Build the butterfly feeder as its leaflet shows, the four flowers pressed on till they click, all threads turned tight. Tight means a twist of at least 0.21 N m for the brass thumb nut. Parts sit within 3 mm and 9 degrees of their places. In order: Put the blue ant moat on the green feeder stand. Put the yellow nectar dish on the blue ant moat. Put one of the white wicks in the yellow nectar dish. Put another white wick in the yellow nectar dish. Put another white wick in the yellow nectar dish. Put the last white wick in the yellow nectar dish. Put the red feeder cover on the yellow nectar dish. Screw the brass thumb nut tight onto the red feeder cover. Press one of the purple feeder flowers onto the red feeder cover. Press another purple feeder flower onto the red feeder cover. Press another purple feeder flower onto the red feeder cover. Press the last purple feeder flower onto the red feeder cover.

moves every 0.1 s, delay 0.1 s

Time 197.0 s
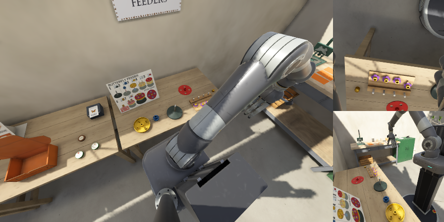C557 R649651357500600500415500448152t500408676i530590678m500590678r470590678e567541318

hold
Ri500503499r500503499
Ri500513494r500513494
Ri500520490r500520490
Ri500528483r500528483
Ri500522485r500522485
Ri500512491r500512491
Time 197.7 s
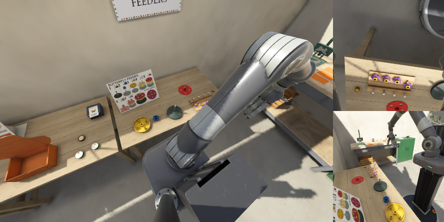C557 R649651357500600500415500448152t500407676i530615665m500590678r470615665e567541318

Ri500506495r500506495
Ri500503497r500503497
hold
Ri500502498r500502498 B497500496
Ri500504496r500504496 B491500484
B483500468
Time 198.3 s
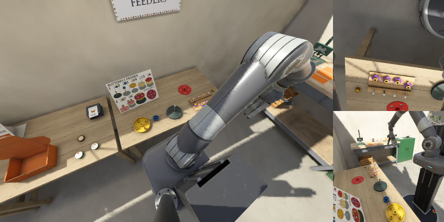C557 R649651357500600500415500448152t500407676i530621660m500590678r470621660e567541318

R502500497 B475501454
R502500497 B468502443
B463502436
B462502433
B462502433
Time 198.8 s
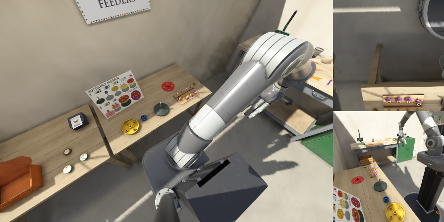C557 R649651356500600500415500448152t500407676i530622660m500590678r470622660e565542321

B464502436
B468502444
B475501455
B482501470
B491501484
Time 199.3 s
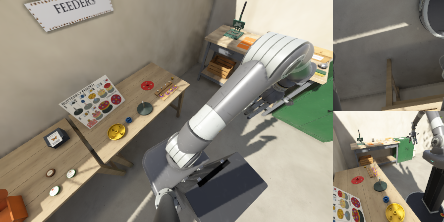C557 R649651356500600500415500448152t500407676i530622660m500590678r470622660e566542320

R498500502 B501500492
B512500486
B524500472
R500500500 B536499457
B545498444
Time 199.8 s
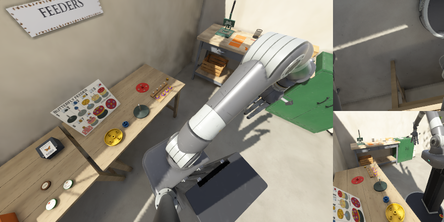C557 R649651357500600500415500448152t500407676i530622660m500590678r470622660e567541317

R500500500 B551497437
B556497432
B559497430
B558496430
B555497432
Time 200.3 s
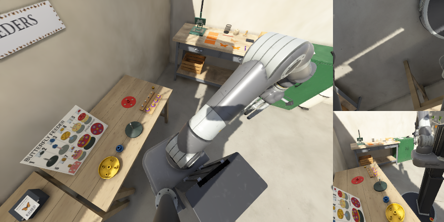C557 R649651356500600500415500448152t500407676i530622660m500590678r470622660e568541316

B550497440
B543498449
B533499461
R500500500 B522499474
B510500487
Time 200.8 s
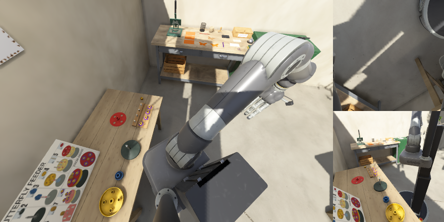C557 R649651356500600500415500448152t500407676i530622660m500590678r470622660e568541317

R500499500
hold
hold
hold
hold
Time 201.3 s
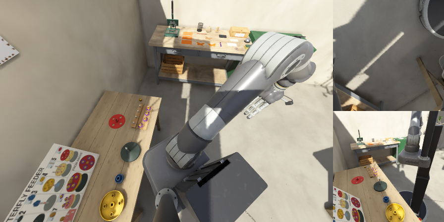C557 R649651357500600500415500448152t500407676i530622660m500590678r470622660e567541318

R500500499
hold
hold
R491500499500492500500t500502500i500503497m500498500r500503497
R481500497500484500500t500511500m500489500
R470499497500482500500t500512500m500488500
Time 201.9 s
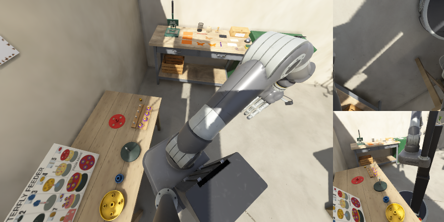C557 R647651356500600500418500443152t500408676i530622660m500590678r470622660e566541317

R463500497500482500500t500511499m500489499
R458501498500482500500t500508499m500490499
R457500500500482500500t500507500m500489500
R456500502499482501500t500506500m500488500
R457501503499482501500t500507500m500488500
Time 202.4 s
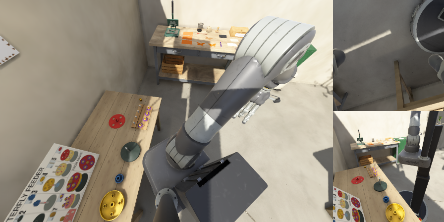C557 R627651355501600501443501418124t500423676i530621660m500571678r470621660e554531311

R457502505500482501500t500507500m500488500e482489487
R457501506500482501500t500508500m500488500e483490487
R458501507499483500500t500508499m500488500
R457502509499482500500t500509499m500489500
R457502510500482501500t500509500m500495500
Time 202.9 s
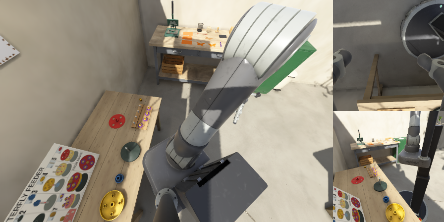C557 R603652358501600500475500403096t500433676i530621660m500553678r470621660e543525305

R458501509500483501500t500510500m500496500
R458501510500482501500t500510500
R457502511500482501500t500510500
R458502511500482501500t500504500
R459501511500482500500t500504500i500503497m500490499r500503497
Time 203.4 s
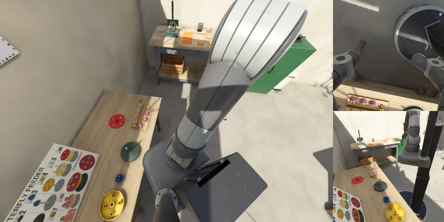C557 R579653364500600500510500401076t500446676i530621660m500546678r470621660e534522301

R458501511500482500500t500503500i500504496m500499500r500504496
R457501510500482501500t500506499i500503497m500493499r500503497
R458501509500482501500t500503500m500504500
R458501509500482501500t500502500i500503497r500503497
R457500508500482501500i500503497r500503497
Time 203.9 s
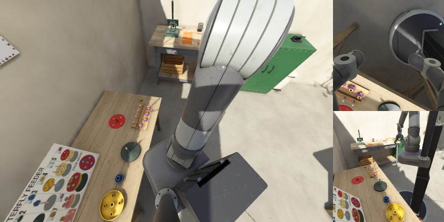C557 R555654369500600500544500410065t500452675i530620661m500540677r470620661e527521299

R457500507500482500500
R457501506500482500500i500503497r500503497
R457501505500482501500i500503497r500503497
R457500503500482501500i500503497r500503497
R457499501500482501500
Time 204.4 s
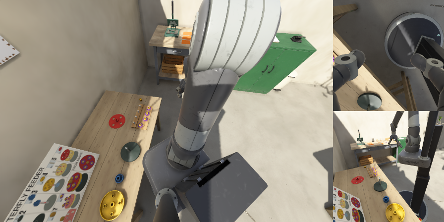C557 R531654373501600500573499431069t500452676i530617664m500544678r470617664e523521298

R457499499500482501500i500505496r500505496
R457500497500482501500
R457500495500482501500
R457499493500482501500i500505496r500505496
R458499490500482501500i500505496r500505496
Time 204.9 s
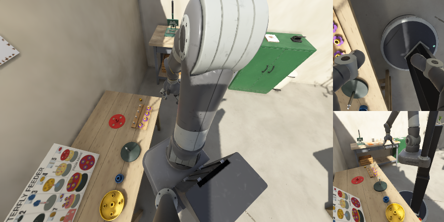C557 R507654372500600500592499461069t500453676i530620661m500544678r470620661e519520298

R459499487500482501500
R460499485500482501500
R461500483500482500500
R461501480500482500500i500502498
R462501478500482501500
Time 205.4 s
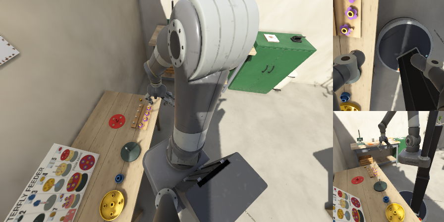C557 R484653364501600500600499496069t500453676i530623659m500544678r470625657e515520296

R464500476500482501500
R465500475500482501500i500503497
R466502474499482501500
R468503472499482501500
R469503470500482500500e498501500
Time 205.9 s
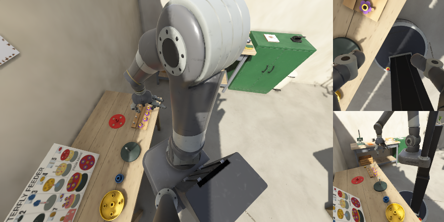C557 R463654351500600500595500531069t500453676i530623659m500544678r470625657e511520294

R470503469500482500500
R472504468499483501500
R472505467499482501500
R473506466499482501500
R474507466499482501500
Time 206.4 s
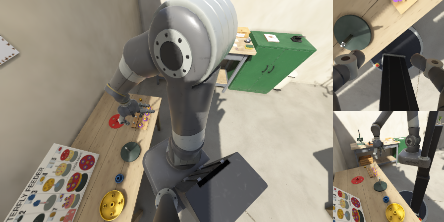C557 R447656333501600500578499562069t500453676i530622659m500544678r470625657e509520295

R476508465500482500500
R477509464500482500500
R478510464499482501500
R479511464499482501500
R481513464500482501500
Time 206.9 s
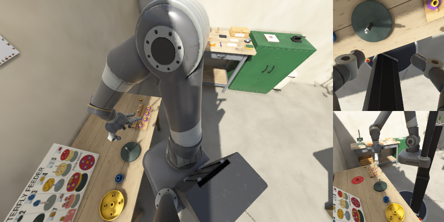C557 R433661313500600500552500586069t500453676i530622659m500544678r470625657e503522301

R482514463500482501500e478509517
R484516463499482500500
R485518464499482500500
R486519464500482501500
R488521464500483501500
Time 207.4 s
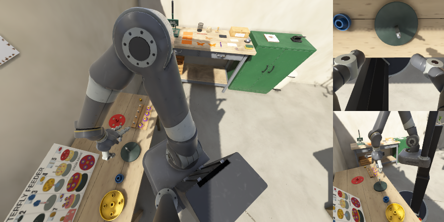C557 R424670292501600500519500598069t500453676i530622659m500544678r470625657e489528309

R490523466500482501500
R491523469499483500500
R495514481499490500500
R499504494500497501500
hold
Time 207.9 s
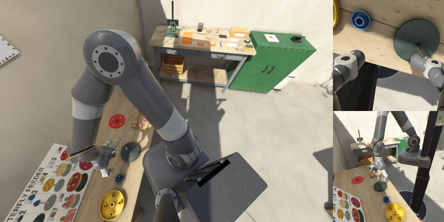C557 R419681276501600500489500599069t500453676i530622659m500544678r470625657e472536310

hold
hold
hold
R497514488500492500500
R495528476500484500500
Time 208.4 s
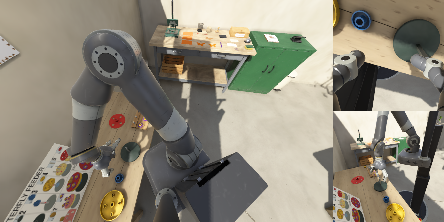C557 R419681276500600500489500599069t500453676i530622659m500544678r470625657e472536309

R495534472500482500500e463524494
R498534474500482500500e465525492
R501534478500482501500e468524488
R502533481500482501500
R502527486500482501500
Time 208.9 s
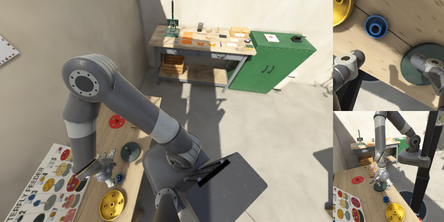C557 R417699262501600500457500590069t500453676i530622659m500544678r470625657e453548305

R502519492500483501500
R502509497500490501500
R501502499500497500500
hold
hold
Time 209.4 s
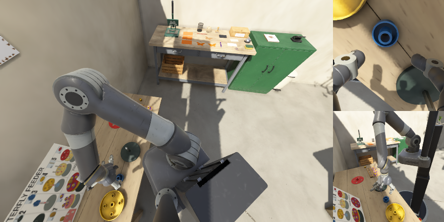C557 R418708258500600500437500577069t500453676i530622659m500544678r470625657e446555302

R498506497
R497513494500499500500
R496515493500498500500
R497514493
R499515497500499501500
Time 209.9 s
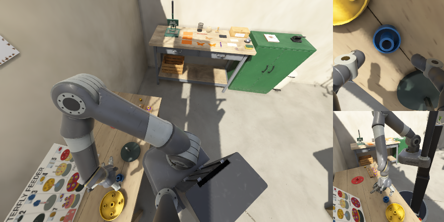C557 R417712256500600500436500576069t500453676i530622659m500544678r470625657e442558300

R500518499
R499523500
R500526500t500504500i500502498m500496500e486520494
R501522500t500512500m500488500e489517496
R500515500t500512500e493511495
